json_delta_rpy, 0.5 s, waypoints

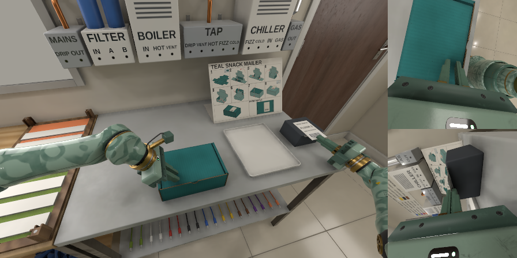R 483 -637 855, 97 24 2, 2 0 -100, 0. L 444 -23 878, 0 -53 -85, -100 0 0, 13. Base. Head -14 42. Camera 173 -20 1315, 72 -18 -67, -24 -97 0

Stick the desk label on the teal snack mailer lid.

{"right": {"position": {"x": -6.2, "y": -1.0, "z": 26.4}, "rotation": {"roll": 0.1, "pitch": 0.2, "yaw": 0.4}}, "left": {"position": {"x": 0.2, "y": -0.4, "z": -4.1}, "rotation": {"roll": 0.3, "pitch": -0.1, "yaw": 0.0}}, "base": {"forward": 0.0, "left": 0.4, "turn_left": 0.0}}
